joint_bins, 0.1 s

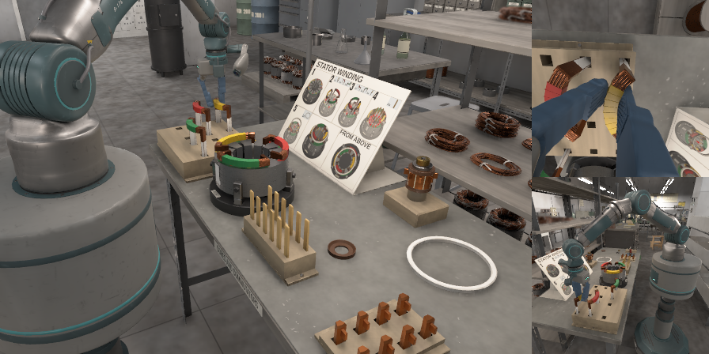R joints -25 58 67 -1 55 150, 665 293 131, 0 -1 -100, 83 -56 1, 19. Torso joints 256. Base. Camera -228 -739 567, 65 60 -46, 68 -73 0

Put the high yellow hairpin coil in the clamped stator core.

128 128 128 128 128 128 0 128 128 128 128
